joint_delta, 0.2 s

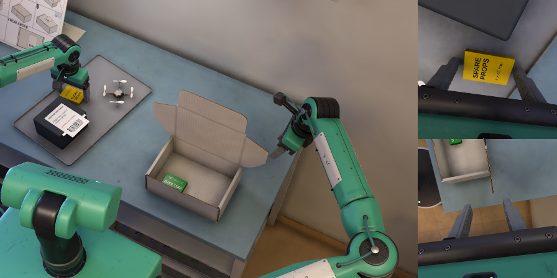R joints 104 46 -98 87 -65 79 -52, 653 -230 1088, 0 34 -94, 100 1 0, 50. L joints 80 51 -97 67 90 -74 20, 684 473 841, 0 0 -100, -7 100 0, 91. Torso joints 643. Base. Camera -258 -373 2356, 54 20 -82, 45 -89 8

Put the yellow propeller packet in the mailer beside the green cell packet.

L497499500500499503500500 B500500500
